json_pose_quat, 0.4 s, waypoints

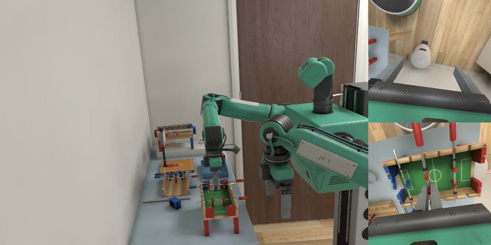R 502 5 928, 1 0 -100, 7 100 0, 6. L 395 436 1072, 0 0 -100, 0 100 0, 110. Base. Camera 664 1196 1550, -4 -96 -28, -99 7 -9
{"right": {"position": [0.502, 0.005, 0.928], "rotation": [0.003, 0.033, 0.999, -0.001], "gripper": 0.006}, "left": {"position": [0.395, 0.436, 1.072], "rotation": [0.001, 0.000, -1.000, 0.001], "gripper": 0.110}, "base": [0.000, 0.000, 0.000]}

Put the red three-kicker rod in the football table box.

{"right": {"position": [0.503, 0.004, 0.925], "gripper": 0.000}, "left": {"position": [0.395, 0.436, 1.071], "rotation": [0.001, 0.000, -1.000, 0.000]}}
